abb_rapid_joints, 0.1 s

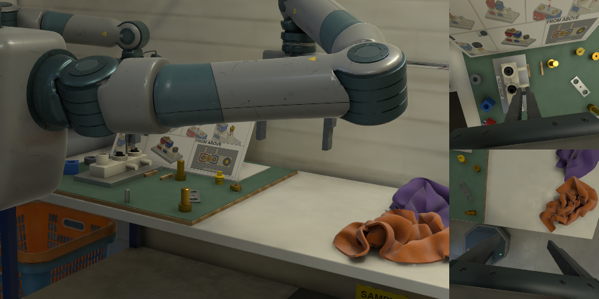R joints 116 78 -91 124 -72 107 -131, 417 -433 220, 0 0 -100, 0 -100 0, 128. L joints 101 27 -96 101 -81 86 -107, 596 92 118, 1 -1 -100, 0 -100 1, 11. Torso joints 546. Base. Camera -775 -967 495, 84 49 -23, 51 -86 4
T_ROB_R: MoveAbsJ [115.6,78.0,-90.6,124.0,-71.5,106.9,-131.2], vmax, fine, tool0;
T_ROB_R: g_MoveTo 128.0;
T_ROB_L: MoveAbsJ [100.6,27.2,-96.1,100.7,-81.4,86.4,-107.3], vmax, fine, tool0;
T_ROB_L: g_MoveTo 10.6;
Set_torso [545.7];
Set_base [0.0,0.0,0.0];

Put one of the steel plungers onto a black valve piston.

T_ROB_R: MoveAbsJ [115.5,78.1,-90.7,124.0,-71.6,106.9,-131.3], vmax, fine, tool0;
T_ROB_L: MoveAbsJ [100.3,31.5,-96.4,102.8,-82.0,87.0,-109.5], vmax, fine, tool0;
T_ROB_L: g_MoveTo 0.0;
